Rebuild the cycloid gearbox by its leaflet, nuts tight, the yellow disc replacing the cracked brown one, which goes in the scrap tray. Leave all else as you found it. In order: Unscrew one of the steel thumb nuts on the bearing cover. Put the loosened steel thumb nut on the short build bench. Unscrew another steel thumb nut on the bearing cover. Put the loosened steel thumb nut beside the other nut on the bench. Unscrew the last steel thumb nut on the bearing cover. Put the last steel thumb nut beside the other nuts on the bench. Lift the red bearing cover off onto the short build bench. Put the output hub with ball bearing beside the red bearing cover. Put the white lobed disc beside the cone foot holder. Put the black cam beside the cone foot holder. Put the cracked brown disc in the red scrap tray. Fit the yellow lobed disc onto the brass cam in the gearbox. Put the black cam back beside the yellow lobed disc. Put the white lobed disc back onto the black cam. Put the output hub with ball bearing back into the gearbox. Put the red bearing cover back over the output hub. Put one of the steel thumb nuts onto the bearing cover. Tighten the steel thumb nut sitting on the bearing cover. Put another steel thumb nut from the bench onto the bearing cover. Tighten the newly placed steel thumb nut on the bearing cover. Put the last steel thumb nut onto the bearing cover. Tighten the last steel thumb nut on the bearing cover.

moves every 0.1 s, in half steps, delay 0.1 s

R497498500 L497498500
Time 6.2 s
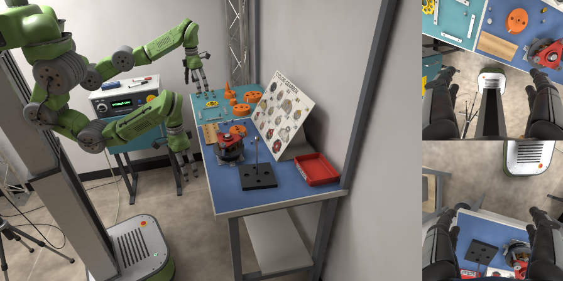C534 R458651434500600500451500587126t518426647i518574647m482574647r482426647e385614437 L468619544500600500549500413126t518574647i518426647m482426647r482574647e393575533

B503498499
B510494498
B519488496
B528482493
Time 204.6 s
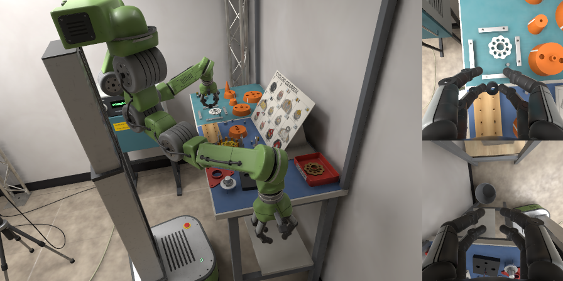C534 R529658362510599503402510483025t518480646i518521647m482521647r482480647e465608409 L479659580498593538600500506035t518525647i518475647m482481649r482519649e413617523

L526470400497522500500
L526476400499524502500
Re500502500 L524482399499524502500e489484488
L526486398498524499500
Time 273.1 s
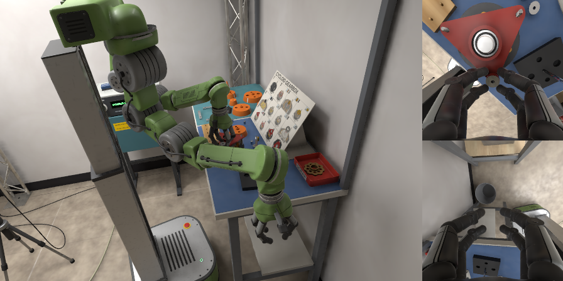C534 R529658362510599503402510483025t518480646i518521647m482521647r482480647e465608409 L495661478500600500590500456014t519515646i518485646m482485646r482515647e426615508

L497498500500384500500
L497498500500386500500
L499500502500386500500
L497500503500386500500
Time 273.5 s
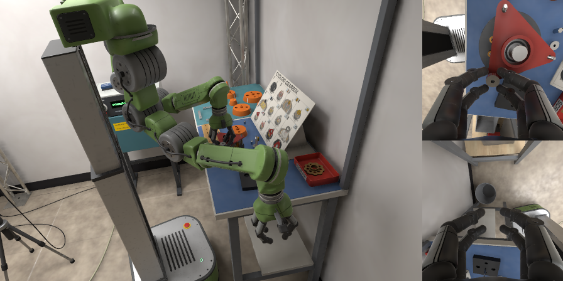C534 R529658362510599503402510483025t518480646i518521647m482521647r482480647e465608409 L495661478500600500588500548014t519515646i518485646m482485646r482515647e427620508

L499498502500384500500
L497498500500386500500e504502498
L497500500500386500500
L497500500500384500500e504500498
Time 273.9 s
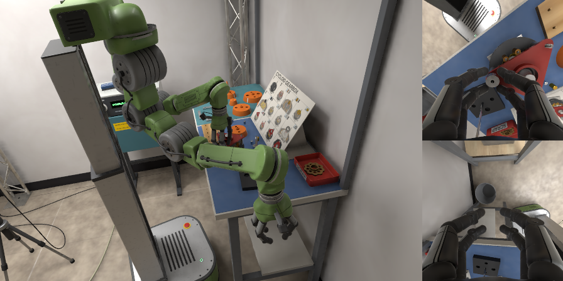C534 R529658362510600503402510483025t518480646i518521647m482521647r482480647e465608409 L495661478500600500532500595014t519515646i518485646m482485646r482515647e427621507

Re500510500 L499500502500384500500e503498500
L497498500500386500500e500496500
L496500502500386500500
L499496502498386499500e503502500
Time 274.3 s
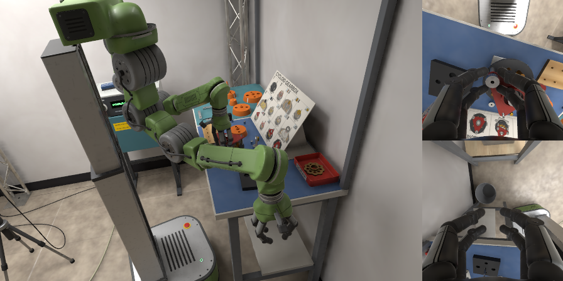C534 R529658362510599503402510483025t518480646i518521647m482521647r482480647e465609409 L495661478500600501441499581014t519515647i518485646m482485646r482515647e428622507

L499498502498384499500e502498501
L496500502500384500500
L494500501500384500500
L497498500500386500500
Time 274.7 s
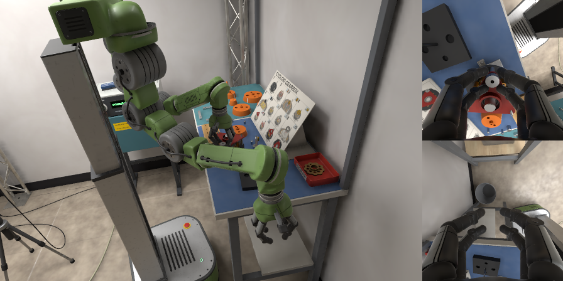C534 R529658362510599503402510483025t518480646i518521647m482521647r482480647e465608409 L495661478500600500402500519014t519515647i518485646m482485646r482515647e428622507

L499498502500394500500
L499500502500432500500
L499500502498474499500
hold
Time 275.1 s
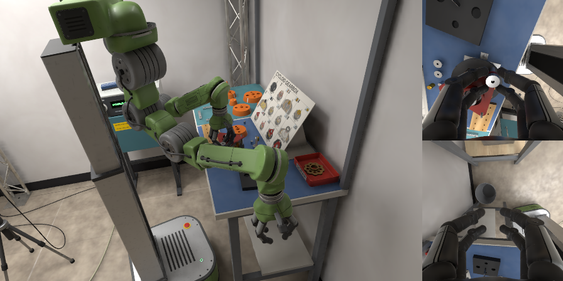C534 R529658362510599503402510483025t518480646i518521647m482521647r482480647e465608409 L495661478500600500409500459014t519515646i518485646m482485646r482515647e429625507

hold
L497498500500504500500t500497500i500502500m500502500r500497500
L497496500501506498500t500495500i500504500m500504500r500495500
L497498500501506498500m500504500r500495500
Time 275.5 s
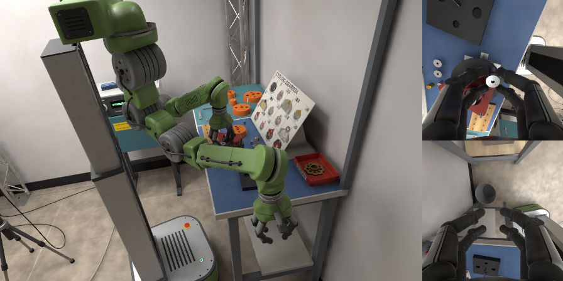C534 R529658362510599503402510483025t518480646i518521647m482521647r482480647e465608409 L495661478500600500408500461010t519512647i518486646m482487646r482513647e428625507

L497498500500506500500t500495500i500504500m500505500r500495500
L497498500500506500500t500495500i500504500m500505500r500495500
L496500502500506500500t500495500i500504500m500505500r500495500
L496500502500504500500t500496500i500504500m500505500r500495500
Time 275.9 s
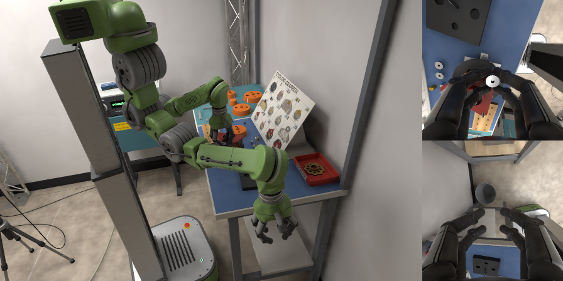C534 R529658362510599503402510483025t518480646i518521647m482521647r482480647e465608409 L495661478500600500407500464001t519507647i518490646m482491647r482508647e428625507

L497498500500512500500i500504500
L499500502500550500500i500502499m500502499r500497499
L499500502500590500500t500494497i500507497m500508496r500491496
L497498500500610500500t500492496i500511495m500512495r500487494
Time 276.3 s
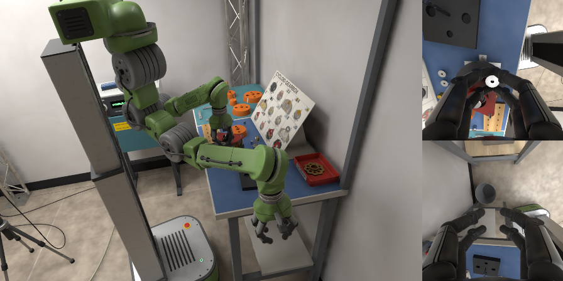C534 R529658362510599503402510483025t518480646i518521647m482521647r482480647e465608409 L495661478500600500400500499000t519505647i518492647m482493647r482506647e428624507

L497498500500612500500t499491496i500513495m500513495r500486494
L497498500500614500500t499491496i500514494m500514494r500485493
L497498500500614500500m500514493
L497500500500614500500m500513494
